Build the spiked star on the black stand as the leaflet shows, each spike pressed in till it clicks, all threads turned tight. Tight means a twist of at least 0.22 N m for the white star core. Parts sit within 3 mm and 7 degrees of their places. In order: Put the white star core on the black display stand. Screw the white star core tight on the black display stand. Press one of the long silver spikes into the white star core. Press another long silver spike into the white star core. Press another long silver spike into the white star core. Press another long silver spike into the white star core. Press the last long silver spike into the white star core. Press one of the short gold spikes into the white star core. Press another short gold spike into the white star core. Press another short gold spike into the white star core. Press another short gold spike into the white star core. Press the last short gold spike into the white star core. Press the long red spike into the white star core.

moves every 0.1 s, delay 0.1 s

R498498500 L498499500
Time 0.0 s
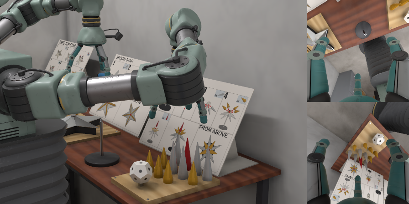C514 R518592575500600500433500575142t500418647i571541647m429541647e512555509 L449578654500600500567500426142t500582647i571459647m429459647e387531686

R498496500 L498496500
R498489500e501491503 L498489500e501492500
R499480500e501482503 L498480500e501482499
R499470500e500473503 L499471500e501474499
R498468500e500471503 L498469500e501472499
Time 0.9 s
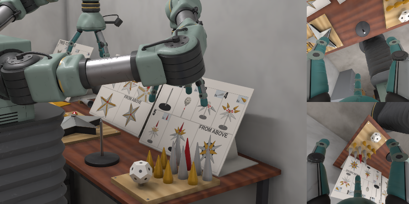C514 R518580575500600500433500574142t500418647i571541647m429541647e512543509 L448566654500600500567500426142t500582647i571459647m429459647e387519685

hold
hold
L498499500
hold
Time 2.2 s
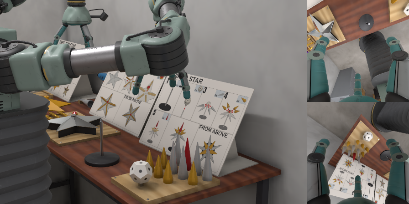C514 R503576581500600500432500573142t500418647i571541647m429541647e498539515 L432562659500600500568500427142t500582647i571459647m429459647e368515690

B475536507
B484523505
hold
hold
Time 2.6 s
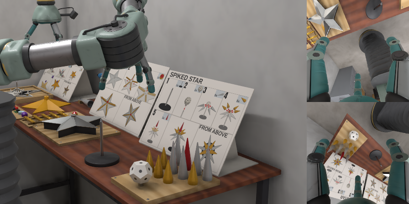C514 R482575589500600500430500572142t500418647i571541647m429541647e481539521 L410562665501600500570499428142t500582647i571459647m429459647e349515693

hold
hold
hold
hold
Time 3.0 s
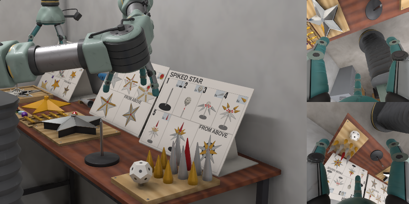C514 R486577588499600500431499572142t500418647i571541647m429541647e481539521 L414562664499600500570501428142t500582647i571459647m429459647e349515693

hold
hold
hold
hold
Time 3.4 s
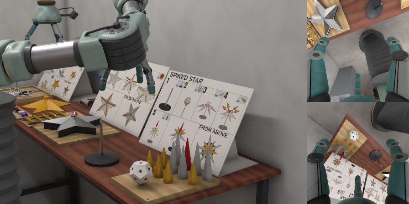C514 R483576588500600500430500572142t500418647i571541647m429541647e481539521 L411562664500600500570500428142t500582647i571459647m429459647e349515693

hold
hold
R498505500500488500500t500502500i499499500m501499500 L495509509500490500500t500498500i498501500m502501500
R500514499500474500500t500510500i492495500m508495500 L494521518500480500500t500490500i491505500m509505500
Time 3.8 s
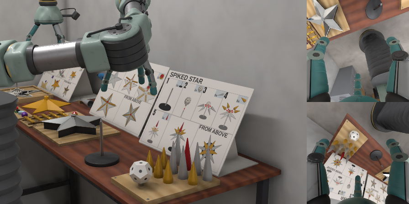C514 R484576588500600500430500572142t500418647i571541647m429541647e481539521 L412562664500600500570500428142t500582647i571459647m429459647e349515693

R502525499500459500500t500512500i490494500m510494500 L494535528500469500500t500488500i490506500m510506500
R503529499500451500500t500510500i491495500m509495500 L493542534500463499500t500490500i490506500m510506500
R503532499500446500500t500507499i491495499m509495499 L492546537500459499500t500493500i497502500m503502500
R503532498500445500500t500506500i491495500m509495500 L491545537500459499500t500495500i496502500m504502500
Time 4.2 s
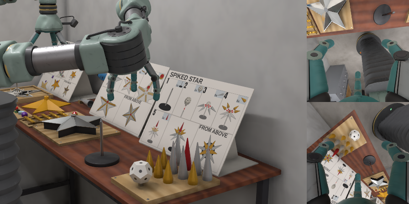C514 R485583588500600500409500541124t500430647i561535647m439535647e481541520 L410571671500600500587500451123t500570647i560465647m440465647e346522698

R502532497501444499500t500505500i490495500m510495500 L492539532500464500500t500502501i495503501m505503501
R502532497501444499500t500506500i490494500m510494500 L493531525500471500500t500492502i480512501m520512501
R502532497501444500500t500507500i496498500m504498500 L496519515501482500500t500498499i499500499m501500499
R503533497500445500500t500508500i496498500m504498500 L497509507t500489500i489506500m511506500
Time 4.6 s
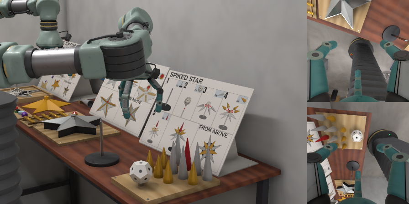C514 R487594587500600500402500478101t500438647i549528647m451528647e481545518 L408585683500600499600500492107t500566648i552470648m448470648e340533703

R504533497500445500500t500508500i497498500m503498500 Lt500503499i509495499m491495499
R504533497500445499500t500499500i495497500m506497500 Lt500504499
R503532498500444499500t500510499i481489497m519489497
R502531498500445499500t500502500i499500500m500499500
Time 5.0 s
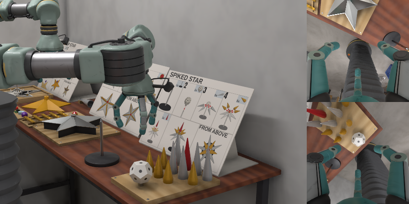C514 R488606586500600500435500424089t500446647i545526647m456526647e481548516 L408588684500600500600500500107t500563647i553470647m447470647e340534703

R502527498500452500500t500499500i503502500m497502500
R501522498500462500500t500498500i509505501m491505501
R501513499500476500500
hold
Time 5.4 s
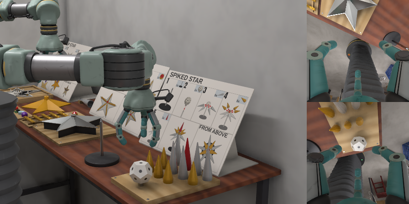C514 R489615586500600500486500401084t500447647i542524647m458524647e481551516 L408588685500600500600500500113t500565646i556468647m444468647e340534703

Rt500501500
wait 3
R498498500
R497497500 L498498500
hold
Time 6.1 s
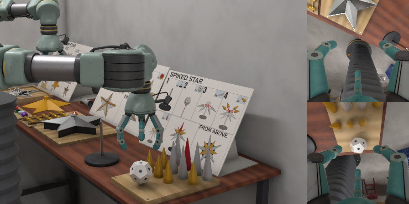C514 R490617586500600500496500400086t500449646i544525647m456525647e481551516 L408588685500600500600500500113t500565646i556468647m444468647e340534703

hold
hold
L498499499
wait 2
R499510500501500500500
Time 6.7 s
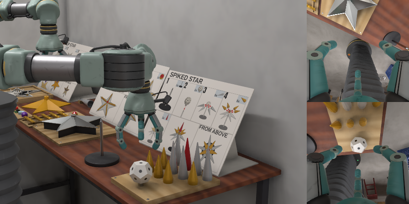C514 R489617586500600500496500400086t500449646i544525647m456525647e481551516 L407588684500600500600500499113t500565646i556468647m444468647e340534703

R500522500
R500535500
R501539500
R500538500
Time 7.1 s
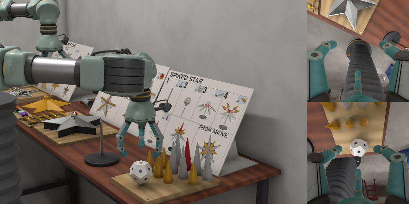C514 R490625586500600500496500400086t500449646i544525647m456525647e481554516 L407588684500600500600500500113t500565646i556468647m444468647e340534703

R500534500
R499528500
R499521500
R498512500
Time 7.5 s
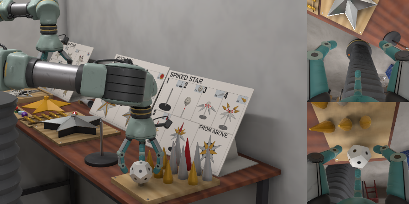C514 R490636586500600500496500400086t500449646i544525647m456525647e481560518 L407588684500600500600500500113t500565646i556468647m444468647e340534703

hold
hold
R499499500
hold
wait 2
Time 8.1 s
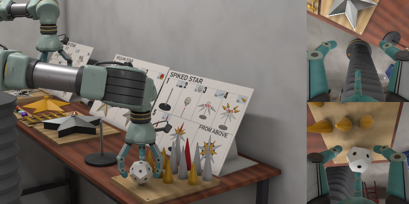C514 R490639586500600500496500400086t500449646i544525647m456525647e481561518 L407588684500600500600500500113t500565646i556468647m444468647e340534703

Rt500504500i497498500m504498500
Rt500505500i496497500
Rt500505500m504498500
Rt500505500i496498500m504497500
Rt500505500i495498500m504497500
Rt500505500i495498500m504497500
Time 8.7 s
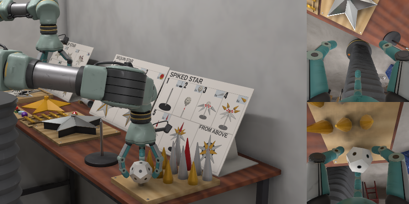C514 R490639586500600500496500400075t500455646i540523647m460523647e481561518 L407588684500600500600500500113t500565646i556468647m444468647e340534703

Rt500505500i496497500m505498500
Rt500505500i496497500m505498500
Rt500505500i499500500m501500500
Rt500505500
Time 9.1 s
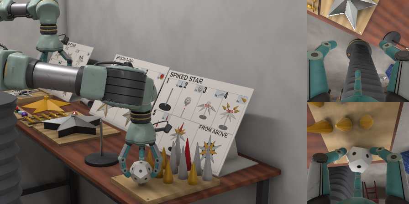C514 R490639586500600500496500400065t500461647i536520647m464520647e481561518 L407588684500600500600500500113t500565646i556468647m444468647e340534703

Rt500505500
Rt500502500i495497499m505497499
Rt500504498i489493497m511493497
Rt500508497i484490495m517490495
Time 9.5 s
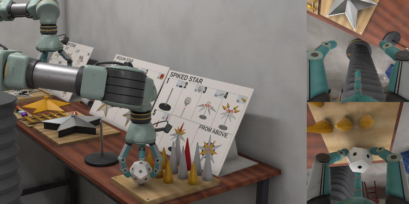C514 R490639586500600500496500400062t500466647i536521647m464521647e481561518 L407588684500600500600500500113t500565646i556468647m444468647e340534703

Rt500510497
Ri485492496m516492496
hold
Rt500508498
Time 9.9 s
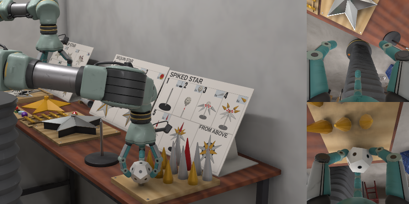C514 R490639586500600500496500400059t500467646i534520646m466520646e481561518 L407588684500600500600500500113t500565646i556468647m444468647e340534703

hold
R499494500
R499490500
R499484500500498500500
R499477501500495500500
R498461501500486500500
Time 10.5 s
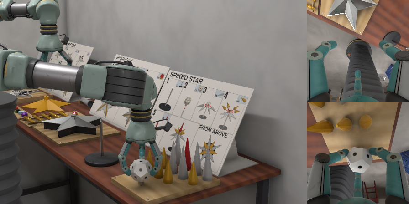C514 R490637586500600500497500400059t500467646i534519646m466520646e481560518 L407588684500600500600500500113t500565646i556468647m444468647e340534703

R498445500500476500500i484494496m516493496
R497432500500468500500
R496428503500462500500e500462503
R490432512500456500500e501462513
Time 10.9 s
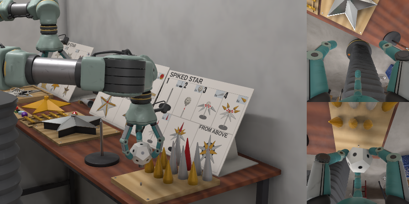C514 R490622586500600501519501402058t500467646i534519646m466519646e481553516 L407588684500600500600500500113t500565646i556468647m444468647e340534703

R485440523500450500500e502462523
R478456536500447499500e504470537
R473470546499445499500
R468483553499444499500
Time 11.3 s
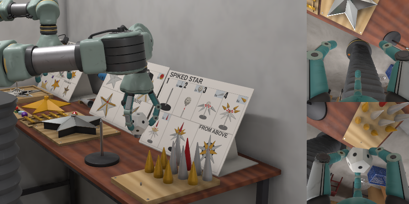C514 R486602592500600501567501425058t500467646i534519646m466519646e481541521 L407588684500600500600500500113t500565646i556468647m444468647e340534703

R465492557499444500500
R463496559500444500500
R463498560500444500500i484494496m516494496
R463498561501444500500
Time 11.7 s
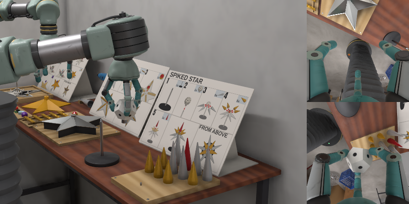C514 R475598610500600500598500480058t500467646i534519646m466519646e482535540 L407588684500600500600500500113t500565646i556468647m444468647e340534703

R463499561500444500500
R463498560500444500500
R464500558500446500500
R471504547501456500500
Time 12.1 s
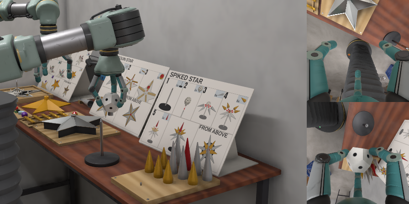C514 R463598631500600500590500544058t500468646i534520646m466520647e478532562 L407588685500600500600500500113t500565646i556468647m444468647e340534703

R478509534501468500500
R488508518501482500500
Rt500507498i483495496m517494495
R499500501
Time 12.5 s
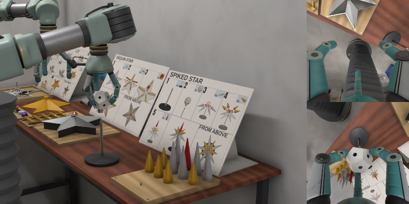C514 R455600644500600500564500577058t500468646i534520646m466520647e473532576 L407588685500600500600500499113t500565646i556468647m444468647e339534703

hold
hold
hold
hold
hold
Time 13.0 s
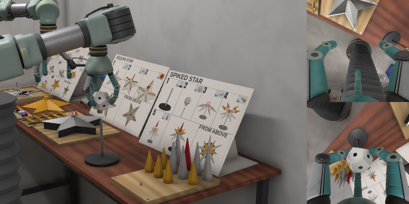C514 R455601645500600501562499578058t500468646i534520646m466520646e473532577 L407588685500600500600500500113t500565646i556468647m444468647e339534703

R500499498
hold
hold
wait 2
R499505497504498497500
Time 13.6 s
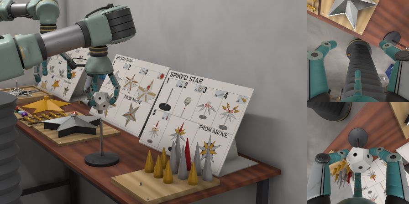C514 R455601645500600501562499578058t500468646i534520646m466520646e473532577 L407588685500600500600500500113t500565646i556468647m444468647e339534703

R498510495507497494500t500506499m518495495
R497512495507498494500
R498510497
R499507498502500499500
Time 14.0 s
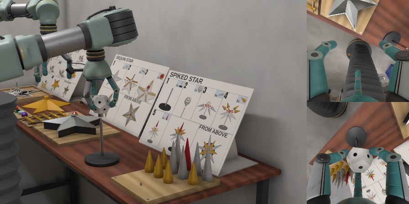C514 R455604644505600507560491579058t500468646i534520646m467520646e474534574 L407588685500600500600500500113t500565646i556468647m444468647e339534703

R499506499i482494495
R499505499
R499504499
R499503499i482495496
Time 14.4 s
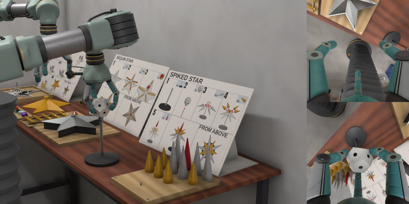C514 R455607644506600508560490579058t500468646i534520646m467521646e475535574 L407588685500600500600500500113t500565646i556468647m444468647e339534703

R499502499t500505498m516494496
Rm518493495 L499498499
Rm516494495
Ri483495496m516494496
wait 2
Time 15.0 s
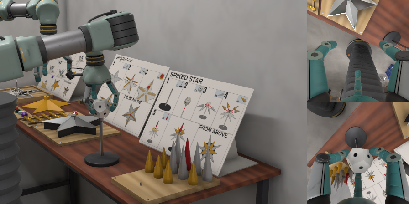C514 R455607644506600508560490579058t500469645i534521646m466521646e475536574 L407588685500600500600500500113t500565646i556468647m444468647e339534703

R499500499500521500500t500504499i484495496m516495496
R498500500500543500500t500503499i485496496m515495496
R497500501500561500500i485496497
R498500501500567500500t500502500m514495497
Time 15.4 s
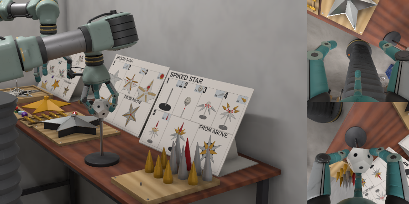C514 R454607644508599506579490561058t500468645i534521646m467521646e475536575 L407588685500600500600500500113t500565646i556468647m444468647e339534703

R499500502500569500500i485496497e495512516
R499500502500569500500
R500500501500569500500
R500500501500568500500
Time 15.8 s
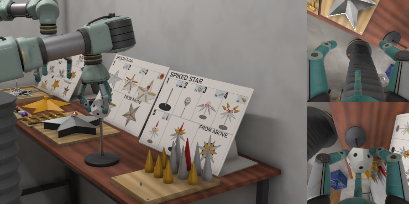C514 R454607645510600499599490488058t500468646i534521646m467521646e473539580 L407588685500600500600500500113t500565646i556468647m444468647e339534703

R501500501500568500500i485497497m514494496
R501500500500569501500
R502500500500569500500m513495497e499520506
R502500499500569500500
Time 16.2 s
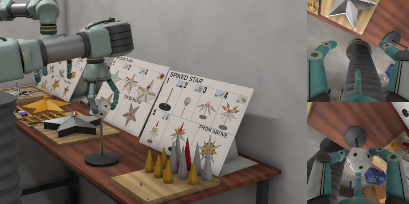C514 R455607646506600493562490422058t500468646i535520646m467521646e472542583 L407588685500600500600500500113t500565646i556468647m444468647e339534703

R502500499500569500500m514495497
R502500498500569500500
R502500497500569500500
R502500497500568500500m513496497
